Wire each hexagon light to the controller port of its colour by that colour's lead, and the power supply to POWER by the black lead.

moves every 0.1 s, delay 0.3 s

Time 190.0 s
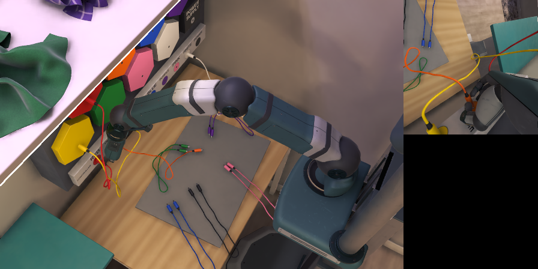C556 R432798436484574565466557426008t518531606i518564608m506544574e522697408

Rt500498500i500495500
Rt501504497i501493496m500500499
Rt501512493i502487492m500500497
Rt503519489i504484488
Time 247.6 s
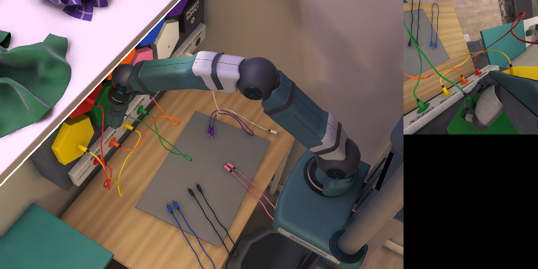C556 R437765446485573567464558427001t518534606i519556608m506546562e534681410

R498499501t500515492i502485490
R498498500t501517491i502484489
R497496500t501518489i503482487
R496495499
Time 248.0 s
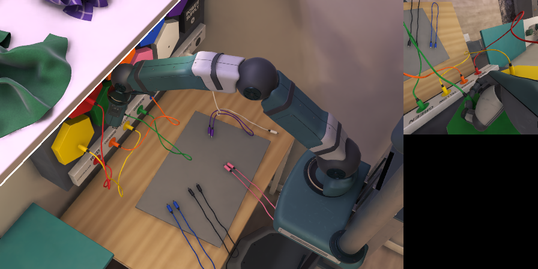C556 R437765446485573567463558428001t519534606i520556608m506546562e533682410

R495495499
hold
hold
hold
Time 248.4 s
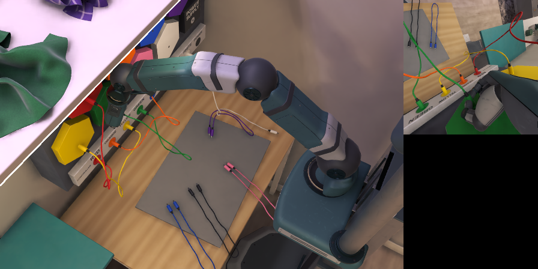C556 R436764445485573566464558427001t519534606i519556608m506546562e533682410

hold
hold
hold
hold
hold
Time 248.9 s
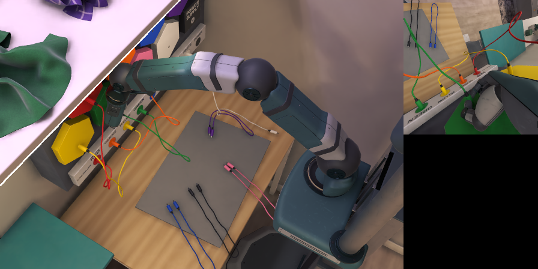C556 R436764445485573566464558427001t519534606i519556608m506546562e533682410

hold
hold
R497497501500499500500
R495496501501498499500
R493497502501498499500
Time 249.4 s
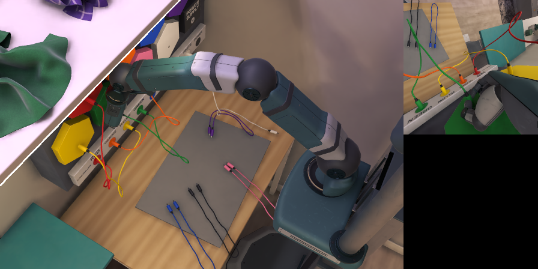C556 R436764445485573566464558427001t519534606i519556608m506546562e533682410

R492497503
R493497504
hold
hold
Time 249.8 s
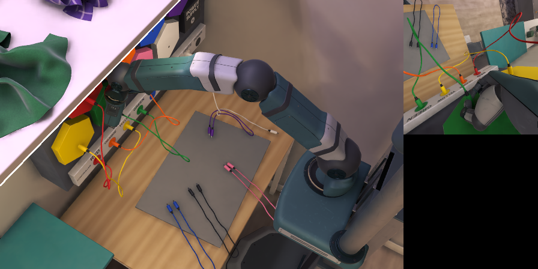C556 R435763445485573566466559427001t521534606i519556608m506546562e532684410

hold
hold
hold
hold
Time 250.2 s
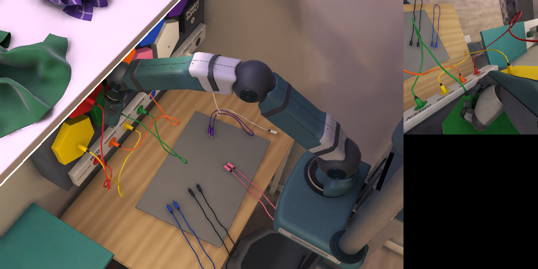C556 R435763446485573566466559427001t521534606i519556608m506546562e531684410

hold
hold
R498499501
R500499500t498514492i502486491
R500500500500500500500t499505497i500495497
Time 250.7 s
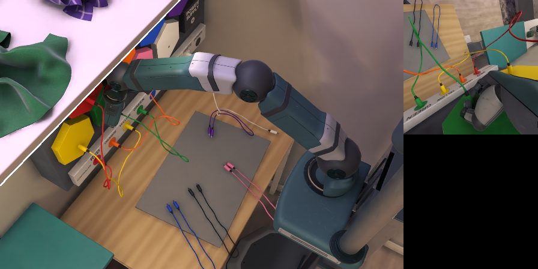C556 R435763446485573566466559427001t521534606i519556608m506546562e531684410

Rt500499500i500501500
Rt501497500i500503500
Rt501494502i501505500
Rt498490500i499511499m500499505
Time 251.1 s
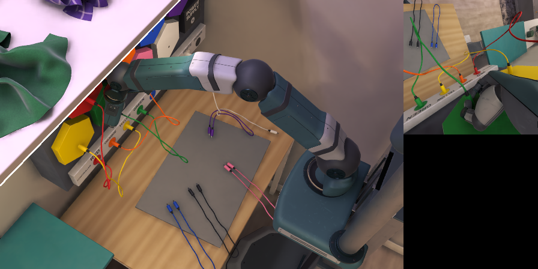C556 R435763446484573566466559427002t520534606i519556608m506546562e532684410

Rt496491500i498509500m500499506
Rt497498499i498505500m500500506
Rt498502500m500500506
R500499500t500504500m500499505
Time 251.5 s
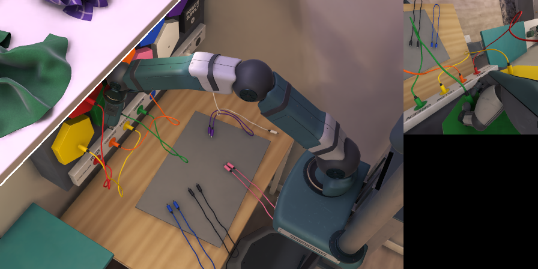C556 R435764446484573566466559427013t520526607i519564608m506545565e532684410

Rt499500500i500501500m500499504
R501497498t500499500m500499503
R501494495t499495500i499505500
R502490491
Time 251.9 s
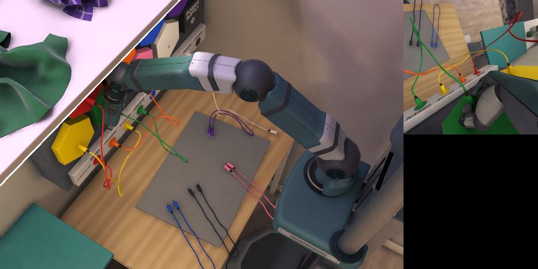C556 R435763446484573566466559427014t517527607i517567608m506544572e532684410

R505488487500500500500t499495500i499505500
R514491485500498500500t498489504i498510504
R524496483501496500500
R538499477501496500500i499507503
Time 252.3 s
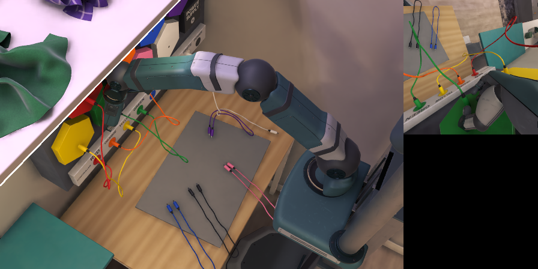C556 R435760443484573566466559426020t517522607i517572608m506543574e533682409

R550499470500496500500
R557499466500496499500
R559501465500496499500
R558507466499497500500
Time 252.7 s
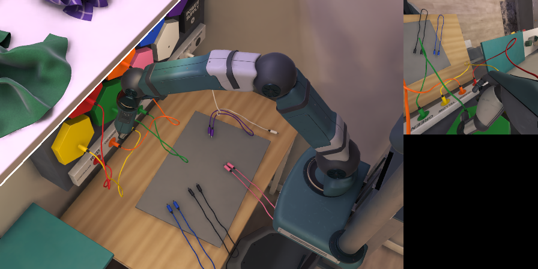C556 R448759434480573566470559425034t515513610i515581612m506543574e542673405

R554515468498499501500
R544530475497504503500
R532545483496509505500
R518556492495512506500
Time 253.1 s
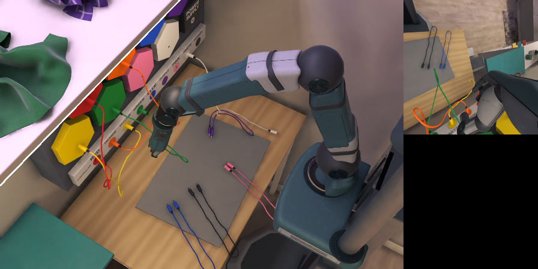C556 R473761420476573564473559424035t515512611i515581612m506543574e563660398

R507560497494514506500
R503560500494515507500
R502560501494515508500t500498504i500504507
R502560501494515508500t501494511i500506513
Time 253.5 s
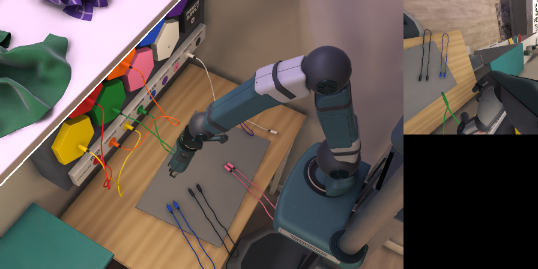C556 R485781415479575563458551425035t515512611i515581612m506543574e566659397

R503561502493515508500t499493513
R502562502493515508500t500494509i500504506
R502561502493514509500t503497504
R502561501493514509500t501499501
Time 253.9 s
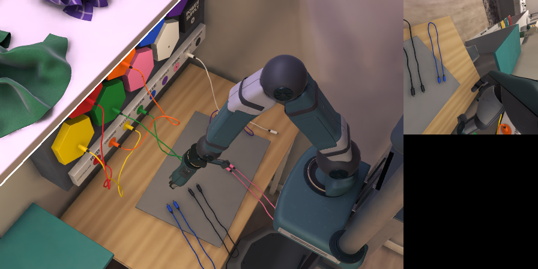C556 R486807415485579560437539433042t515508618i515588622m506543574e546669400

R502561501492514509500
R502560502493512508500
R501557502495509506500
R500546501497505504500
